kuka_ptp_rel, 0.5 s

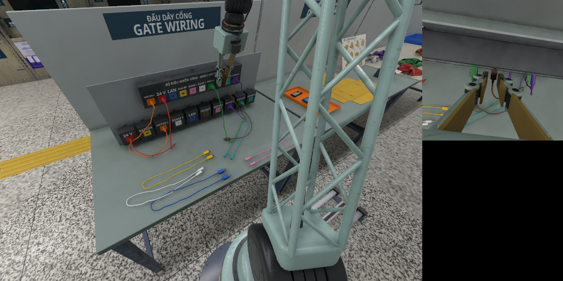R joints 24 21 102 7 46 -29, 745 -280 266, 22 0 -98, 2 -100 0, 25. Torso joints 18. Base. Head -29 44. Camera 52 170 630, 62 -35 -70, -48 -88 0

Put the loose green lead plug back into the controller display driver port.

PTP_REL {A1 4.20, A2 -5.73, A3 11.52, A4 8.75, A5 -1.89, A6 -32.76}
SET_base({forward -0.2, left 0.0, turn_left -0.05})
